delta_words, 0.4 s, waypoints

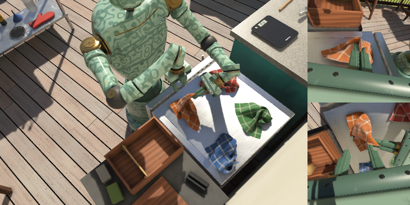R 23 938 598, 7 100 -6, 81 -2 59, 41. L 97 1040 598, -81 50 -32, -36 0 93, 2. Base. Camera 1177, -9 87 48, 99 10 0

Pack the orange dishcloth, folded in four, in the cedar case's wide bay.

R left 48 up 12 near 45 tipaway 12 cw 24 tipright 9 L right 16 up 54 away 13 ccw 5 close 2 B500500500
